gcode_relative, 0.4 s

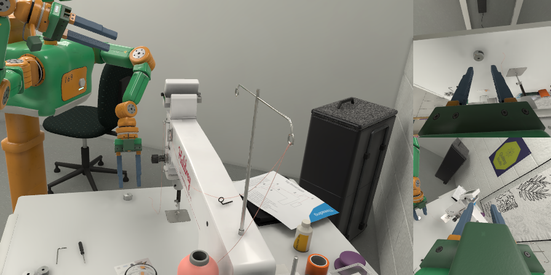R 386 -228 1264, 74 59 -34, 62 -39 68, 40. L 376 -98 809, 27 -42 -87, 85 53 1, 42. Camera 889 -1088 1451, -25 88 -39, 95 30 7

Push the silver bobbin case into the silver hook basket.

T1 G91 G1 X-0.4 Y0.3 Z0.2
T2 G91 G1 X-3.4 Y-1.3 Z-8.6 A0.2 B-0.4 C0.0 S41.9
